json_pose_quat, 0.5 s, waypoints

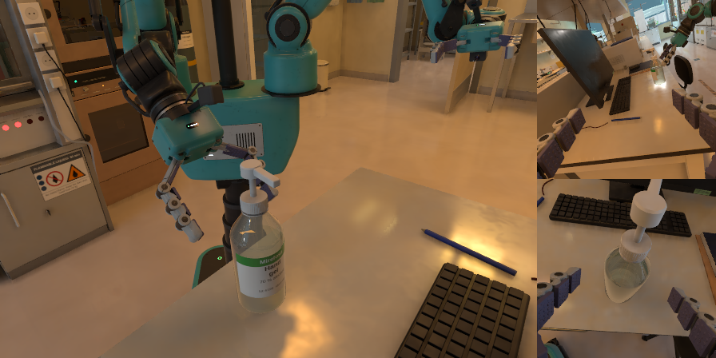R 644 45 122, 57 48 -67, 64 -77 0, 116. L 336 501 253, 80 -59 -11, -60 -79 -13, 116. Camera 1033 80 393, -87 2 -48, 5 100 -5
{"right": {"position": [0.644, 0.045, 0.122], "rotation": [0.139, -0.859, -0.312, -0.380], "gripper": 0.116}, "left": {"position": [0.336, 0.501, 0.253], "rotation": [0.167, 0.692, -0.279, 0.644], "gripper": 0.116}}

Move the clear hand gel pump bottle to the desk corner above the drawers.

{"right": {"position": [0.670, 0.068, 0.090], "rotation": [0.139, -0.860, -0.312, -0.380], "gripper": 0.076}, "left": {"rotation": [0.167, 0.691, -0.280, 0.645]}}
